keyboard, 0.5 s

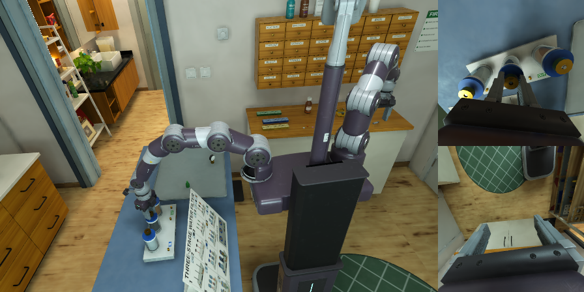R 717 685 1096, 0 100 0, -99 0 -10, 94. L -386 961 801, 0 100 0, 39 0 92, 30. Base. Camera 1111, -4 59 81, 100 6 0

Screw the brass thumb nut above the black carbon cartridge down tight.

L> s1 e11 x5
